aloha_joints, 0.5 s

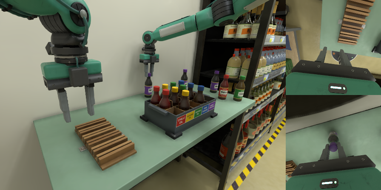R joints 67 12 -85 42 75 -73 31, 750 -148 143, 0 0 -100, 0 -100 0, 26. L joints 72 72 -113 127 -121 63 -112, 367 341 182, 0 0 -100, 8 -100 0, 44. Torso joints 859. Base. Camera 7 407 353, 77 -53 -35, -56 -83 2
[1.260, 1.252, -1.967, 2.212, -2.107, 1.099, -1.955, 0.40, 1.170, 0.216, -1.492, 0.737, 1.311, -1.271, 0.540, 0.24, 0.859, 0.000, 0.000, 0.000]

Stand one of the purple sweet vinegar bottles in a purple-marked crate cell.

[1.261, 1.255, -1.967, 2.214, -2.108, 1.100, -1.955, 0.40, 1.223, 0.457, -1.513, 1.215, 1.310, -1.365, 0.771, 0.15, 0.859, 0.000, 0.000, 0.000]
